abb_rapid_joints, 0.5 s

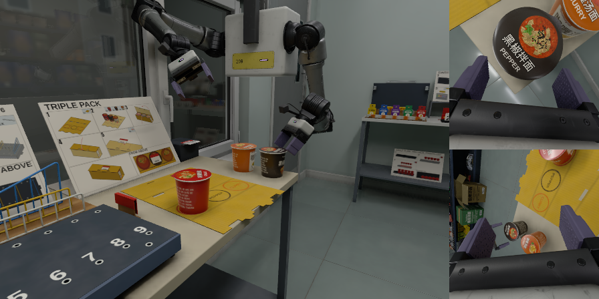R joints 107 17 -125 98 -82 16 55, 558 51 313, 25 65 -72, 45 -74 -51, 94. L joints -19 6 16 130 41 -89 132, 331 266 102, 43 -42 -80, -70 -71 0, 94. Torso joints 486. Base. Camera 1228 600 321, -81 -53 -24, -55 84 0
T_ROB_R: MoveAbsJ [107.2,17.4,-124.8,97.7,-82.3,15.6,55.1], vmax, fine, tool0;
T_ROB_R: g_MoveTo 94.0;
T_ROB_L: MoveAbsJ [-18.7,6.4,16.2,129.7,40.9,-88.7,132.0], vmax, fine, tool0;
T_ROB_L: g_MoveTo 93.5;
Set_torso [485.9];
Set_base [0.0,0.0,0.0];

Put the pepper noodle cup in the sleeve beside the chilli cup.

T_ROB_R: MoveAbsJ [107.2,17.3,-124.8,97.7,-82.4,15.5,55.1], vmax, fine, tool0;
T_ROB_L: MoveAbsJ [-18.0,4.0,13.1,121.8,37.4,-82.0,127.9], vmax, fine, tool0;
T_ROB_L: g_MoveTo 94.0;
Set_base [-0.1,0.0,0.0];
